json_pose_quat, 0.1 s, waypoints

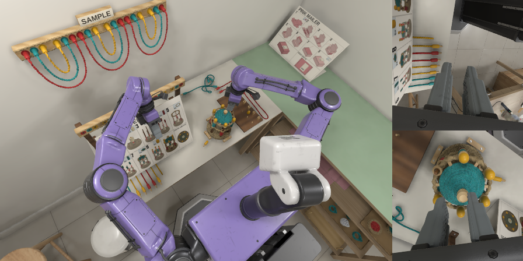R 433 -318 248, 0 0 -100, -66 75 0, 27. L 470 68 312, -50 1 -87, -87 2 50, 19. Base. Camera 122 215 1096, 31 -33 -89, -59 -80 9
{"right": {"position": [0.433, -0.318, 0.248], "rotation": [0.000, -0.350, 0.937, 0.001], "gripper": 0.027}, "left": {"position": [0.470, 0.068, 0.312], "rotation": [0.179, 0.675, -0.691, -0.186], "gripper": 0.019}, "base": [0.000, 0.000, 0.000]}

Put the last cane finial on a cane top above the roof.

{"right": {"position": [0.430, -0.347, 0.248], "rotation": [0.001, -0.233, 0.972, 0.001]}, "left": {"position": [0.470, 0.067, 0.313], "rotation": [0.181, 0.674, -0.690, -0.189]}}
